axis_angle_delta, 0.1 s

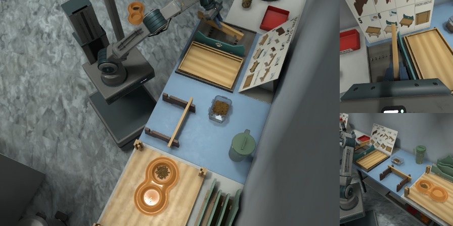R 247 644 158, 61 22 -77, 33 -94 -1, 13. Base. Camera 1022 -195 1502, -34 20 -92, 57 82 -4

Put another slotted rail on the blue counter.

position: 2.2 -5.5 0.7; rotation: -0.01 0.02 -1.00 7.9; gripper: 0.0
base: 0.0 0.0 0.0
